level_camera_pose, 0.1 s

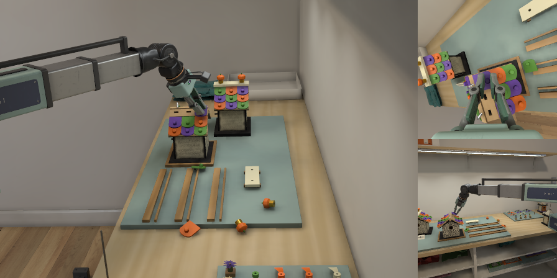R -56 533 1648, 43 84 33, -31 48 -82, 11. Base. Camera 730, -2 36 93, 100 5 0
R486633662543584533469548418011 B500500500

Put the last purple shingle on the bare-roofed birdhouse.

R486634663543584533469548418000
